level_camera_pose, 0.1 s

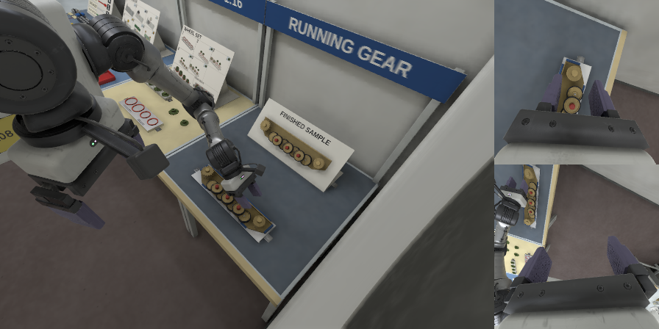R -163 263 186, 6 100 3, -26 5 -97, 94. L 46 660 420, 54 74 -40, -59 0 -80, 47. Base. Camera 799, 4 76 65, 100 -5 0
R459566297506600503474505403094 L511665355554574460441500420047 B500500500

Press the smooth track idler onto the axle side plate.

L508662357554574460441500420060
